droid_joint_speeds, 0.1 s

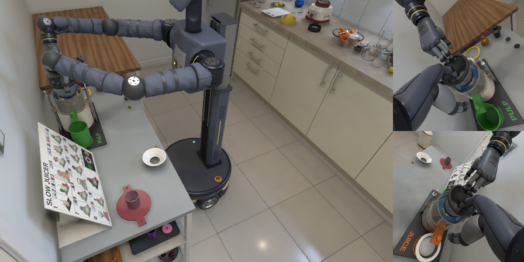R joints 88 34 -67 52 109 -90 -63, 646 -222 1040, 1 0 -100, 11 99 0, 54, tips 15 12 125, 24 81 126, 6 82 125, -10 40 66, -21 39 59. L joints 90 3 -69 44 99 -76 -43, 644 -65 1040, 1 -1 -100, -12 99 -1, 54, tips 15 -12 125, 24 -81 126, 6 -82 125, -10 -40 66, -21 -39 59. Torso joints 656. Base. Camera 560 1033 1718, -34 -63 -69, -90 44 4

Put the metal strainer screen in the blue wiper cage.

[-0.26, 0.06, 0.03, 0.10, -0.06, 0.18, -0.09, 0.59, 0.000, 0.000, 0.000, 0.000, 0.000, 0.000, 0.000, 0.000, 0.000, 0.000, 0.000, 0.000, 0.000, 0.000, 0.000, -0.25, 0.08, -0.03, 0.16, -0.11, 0.17, -0.04, 0.58, 0.000, 0.000, 0.000, 0.000, 0.000, 0.000, 0.000, 0.000, 0.000, 0.000, 0.000, 0.000, 0.000, 0.000, 0.000, 0.000, 0.000, 0.000, 0.00]
